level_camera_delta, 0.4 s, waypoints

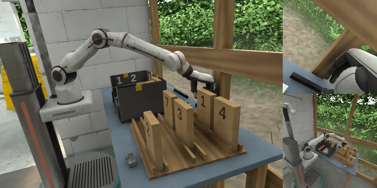R 314 380 921, 13 99 2, 97 -14 19, 24, tips 22 44 176, 34 89 178, 9 89 178, -14 57 94, -30 56 85. Base. Camera 475, -4 32 95, 99 11 0

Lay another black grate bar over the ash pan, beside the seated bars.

R516532507501490499500t500500500m500500500r500500501l500500500 B500500500
